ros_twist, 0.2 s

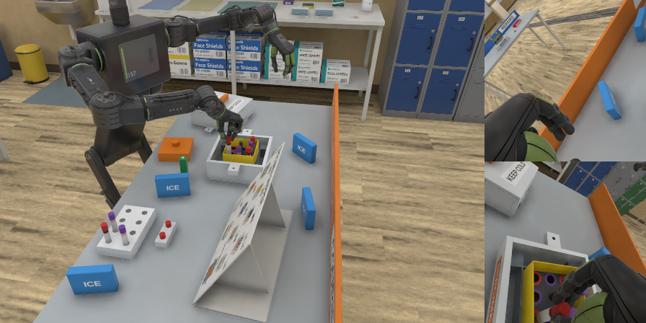R 478 57 147, 1 0 -100, 3 100 0, 10, tips 15 32 124, 24 56 126, 6 58 125, -10 43 56, -22 42 51. L 468 390 296, 0 0 -100, -100 0 0, 30, tips 15 -24 125, 23 -69 126, 6 -69 125, -10 -40 66, -22 -39 59. Base. Camera 1288 -823 865, -53 63 -57, 77 64 -1

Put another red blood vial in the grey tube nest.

right_twist: {linear: {x: -0.003, y: 0.001, z: -0.031}, angular: {x: 0.00, y: 0.00, z: 0.00}}
right_gripper: {position: 0.000}
right_thumb: {thumb_x: 0.000, thumb_y: 0.000, thumb_z: 0.000}
right_index: {index_x: 0.000, index_y: 0.000, index_z: 0.000}
right_middle: {middle_x: 0.000, middle_y: 0.000, middle_z: 0.000}
right_ring: {ring_x: 0.000, ring_y: 0.000, ring_z: 0.000}
right_little: {little_x: 0.000, little_y: 0.000, little_z: 0.000}
left_twist: {linear: {x: 0.000, y: 0.000, z: 0.000}, angular: {x: 0.00, y: 0.00, z: 0.00}}
left_gripper: {position: 0.030}
left_thumb: {thumb_x: 0.000, thumb_y: 0.000, thumb_z: 0.000}
left_index: {index_x: 0.000, index_y: 0.000, index_z: 0.000}
left_middle: {middle_x: 0.000, middle_y: 0.000, middle_z: 0.000}
left_ring: {ring_x: 0.000, ring_y: 0.000, ring_z: 0.000}
left_little: {little_x: 0.000, little_y: 0.000, little_z: 0.000}
cmd_vel: {linear: {x: 0.000, y: 0.000}, angular: {z: 0.00}}
